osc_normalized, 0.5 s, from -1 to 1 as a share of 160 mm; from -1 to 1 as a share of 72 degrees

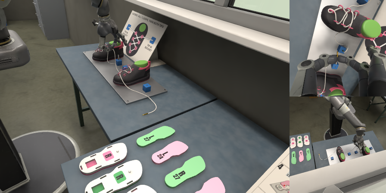R 590 -31 126, 25 8 -97, 95 19 26, 0, tips 0 -13 158, 30 95 176, 0 9 161, -30 95 176. Base. Camera 50 -923 532, 56 59 -58, 76 -64 9

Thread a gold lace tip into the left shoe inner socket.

[0.091, -0.509, -0.198, -0.387, 0.040, 0.068, 1.00, 0.000, 0.013, -0.009, 0.000, 0.000, 0.000, 0.000, -0.006, -0.003, 0.000, 0.000, 0.000, 0.000, 0.000, 0.000]
